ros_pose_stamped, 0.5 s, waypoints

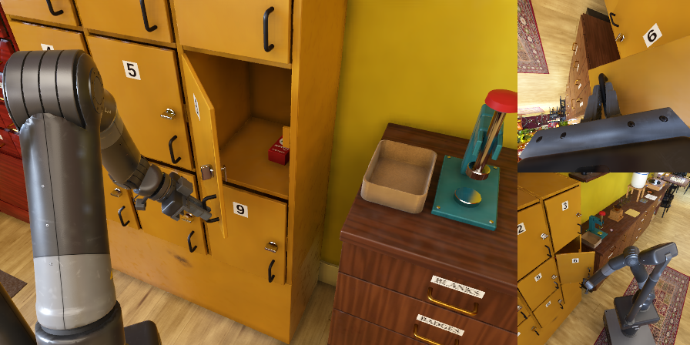R 316 425 74, 67 -10 -74, 14 99 0, 10. Camera 214 -331 811, 24 74 -63, 94 -33 -3
pose: {position: {x: 0.3162, y: 0.4255, z: 0.0741}, orientation: {x: 0.067, y: 0.929, z: -0.027, w: 0.363}}
gripper: {position: 0.0098}

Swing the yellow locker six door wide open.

pose: {position: {x: 0.2090, y: 0.4660, z: 0.0725}, orientation: {x: 0.156, y: 0.921, z: -0.060, w: 0.352}}
gripper: {position: 0.0064}
